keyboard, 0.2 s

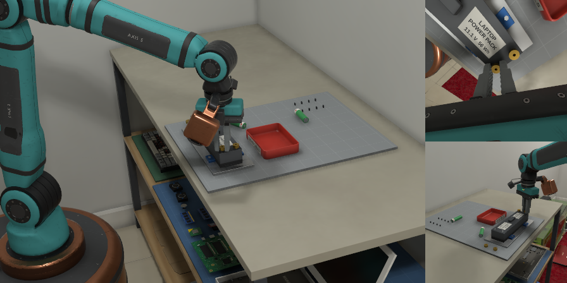R -33 825 1560, 0 100 0, 99 0 -16, 14. Camera 898, -3 46 89, 100 7 0

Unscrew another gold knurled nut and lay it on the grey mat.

> q23 x14
